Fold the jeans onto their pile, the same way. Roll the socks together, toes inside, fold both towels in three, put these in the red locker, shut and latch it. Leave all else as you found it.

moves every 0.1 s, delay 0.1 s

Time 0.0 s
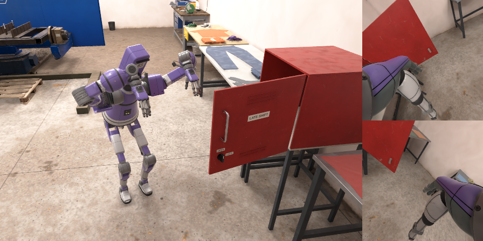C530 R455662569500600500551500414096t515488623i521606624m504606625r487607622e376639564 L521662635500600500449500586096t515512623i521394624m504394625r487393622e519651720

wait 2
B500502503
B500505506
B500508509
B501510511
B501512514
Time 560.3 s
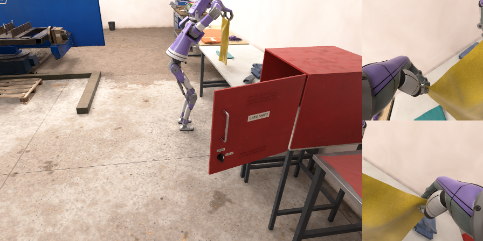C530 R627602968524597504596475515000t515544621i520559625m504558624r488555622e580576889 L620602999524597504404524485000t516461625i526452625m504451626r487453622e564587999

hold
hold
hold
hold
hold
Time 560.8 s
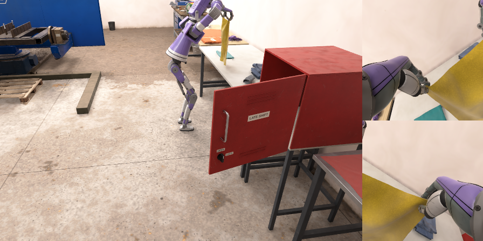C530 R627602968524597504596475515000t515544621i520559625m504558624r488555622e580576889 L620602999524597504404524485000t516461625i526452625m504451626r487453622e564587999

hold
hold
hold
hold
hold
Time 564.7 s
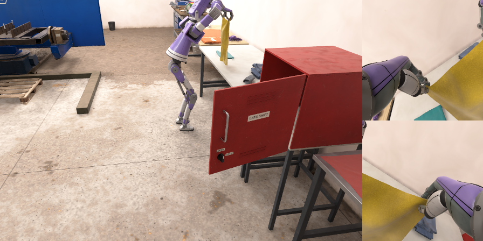C530 R627602968524597504596475515000t515544621i520559625m504558624r488555622e580576889 L620602999524597504404524485000t516461625i526452625m504451626r487453622e564587999

B485500502
B469500504
B456500505
B451500505
B454500505
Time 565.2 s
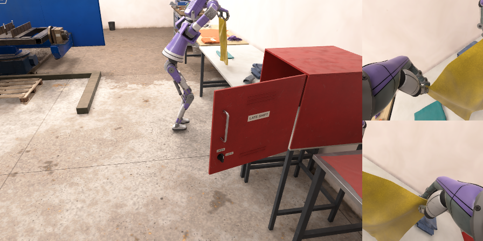C530 R611602967524597504595475516000t515544621i520559625m504558624r488555622e565576887 L602602999524597504404524484000t515461625i526452625m504451626r487453622e546587999

B466500503
B484500502
hold
R507502501500500501500
hold
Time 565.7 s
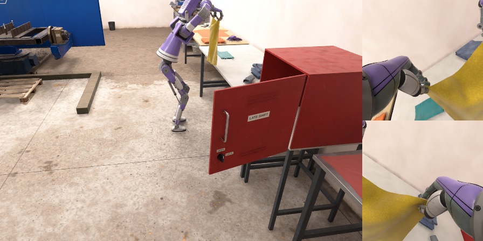C530 R603602967524597504595475517000t515544621i520559625m504558624r488555622e556576886 L594602999524597504404524483000t515461625i526452625m504451626r487453622e537587999

hold
hold
hold
hold
L501500500
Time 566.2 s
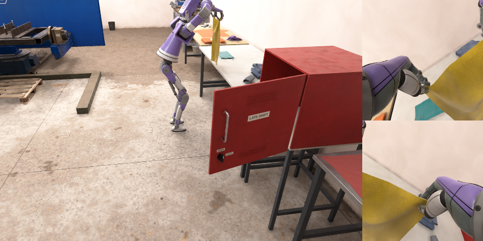C530 R603602967524597505595475517000t515544621i520559625m504558624r488555622e557576886 L594602999524597504404524483000t515461625i526452625m504451626r487453622e537587999

hold
hold
hold
hold
hold
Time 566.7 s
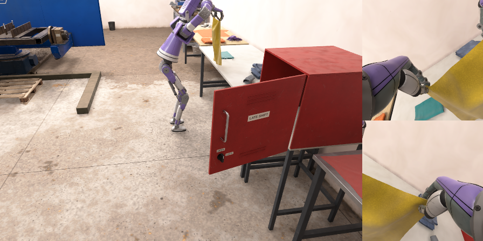C530 R603602967524597505595475517000t515544621i520559625m504558624r488555622e557576886 L593602999524597504404524483000t515461625i526452625m504451626r487453622e537587999

hold
hold
hold
R499507497500500502500e505507497 L500503501500500502500
R499515493499501503500e511515494 L499507501499500503500
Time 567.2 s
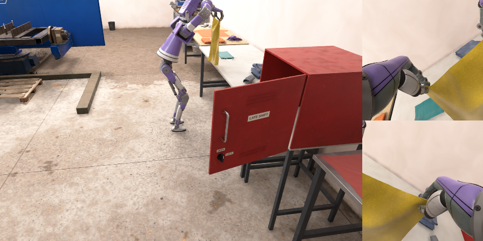C530 R602603966523597505596476517000t515544621i520559625m504558624r488555622e557577886 L593602999523597504404523483000t515461625i526452625m504451626r487453622e537587999

R499523490499501505500e514521492 L499513501499501504500
R499528489499501506500e515525492 L499516501499501505500
R499529492499501506500e514523494 L499518502499501506500
R500530494499501506500e511519496 L499521502499501506500
R501530497499501505500e507514496 L500524502499501505500
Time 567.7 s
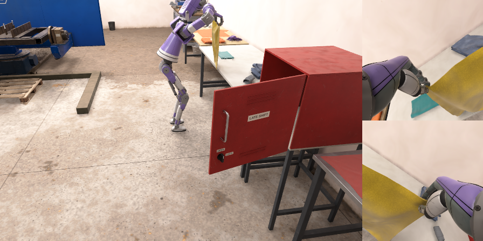C530 R601617962514599503598486515000t515544621i520559625m504558624r488555622e564589882 L592611999514599502402514484000t515461625i526452625m504451626r487453622e537591999

R501532498499500505500e506513497 L500528502499500505500
R501532498499500505500e505512497 L501530502499500505500
R501531498499500505500e505511498 L501532501499500505500
R500532499499500505500 L501534501499500505500
R501532500499500504500 L500534501499500505500
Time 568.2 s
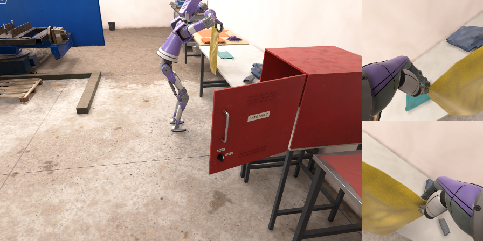C530 R602634961505600501599495515000t515544621i520559625m504558624r488555622e567595881 L592627999505600501401505484000t515461625i526452625m504451626r487453622e539598999

R501533500499500504500 L500534501499500504500
R501531500499500504500t502513495 L501532500499500504500
R501532500500500504500 L502532501500500504500
R503531500500500504500i500490497e505511500 L503531501500500504500e503511502
R504531500499500504500m501495498 L505532501499500504500
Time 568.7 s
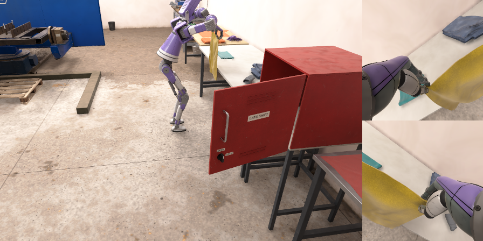C530 R602651961497600500599503515000t515544622i521559625m504558624r488555622e571602881 L593645999497600500401497484000t515461625i526452625m504451626r487453622e541605999

R505531501499500504500i500489496 L506531501499500504500
R507531501500500504500t502514494r500499500 L507531501499500503500
R507530501500500503500 L508530501499500503500
R506525501500500503500 L507525501500500503500
R504517501500500502500 L505517501500500502500
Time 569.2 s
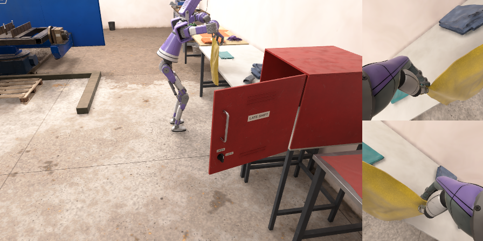C530 R605667961490600499598510515000t516544622i522558625m505558625r488554622e574610883 L596661999490600499402490485000t515461625i526452625m504451626r487453622e544613999

R502509500 L503509500
hold
R500500500 L499500500
hold
hold
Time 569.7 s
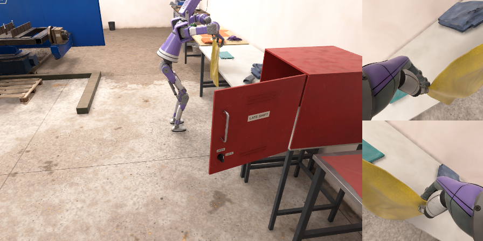C530 R606669961490599499598510515000t516544622i522558625m505558625r488554622e575611883 L597663999490599498402490485000t515461625i526452625m504451626r487453622e544614999

hold
hold
hold
hold
hold
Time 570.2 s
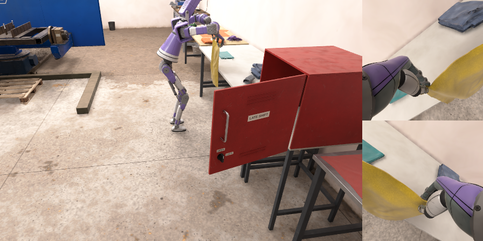C530 R606669961490599499598510515000t516544622i522558625m505558625r488554622e575611883 L597663999490599498402490485000t515461625i526452625m504451626r487453622e544614999

hold
hold
hold
hold
hold
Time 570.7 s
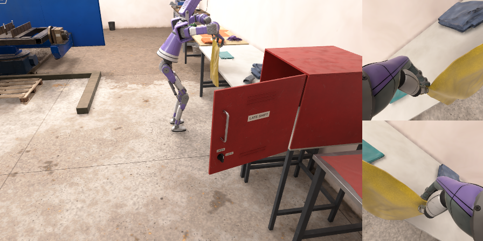C530 R606669961490599499598510515000t516544622i522558625m505558625r488554622e575611883 L597663999490599498402490485000t515461625i526452625m504451626r487453622e544614999

hold
hold
hold
hold
hold
